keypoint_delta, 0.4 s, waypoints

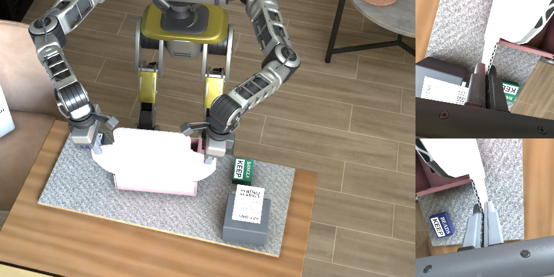R -259 1385 1023, 18 98 -2, -13 0 -99, 2. L 37 1386 995, -17 98 1, 6 0 100, 2. Base. Camera 1587, 2 79 61, 100 -3 0

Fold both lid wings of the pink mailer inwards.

R504500519505500491489500486 L499500519493500492508500484 B500500500
